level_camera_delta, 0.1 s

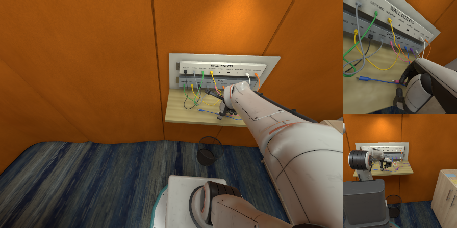R 299 507 454, -2 100 7, 64 -4 77, 4, tips 24 49 155, 25 86 157, 9 62 105, -14 57 94, -31 56 85. Base. Camera 1418, 0 74 67, 100 0 0

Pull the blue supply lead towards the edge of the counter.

R496506505500499501499t500500500i500499500m500500500r500500500l500500500 B500500500
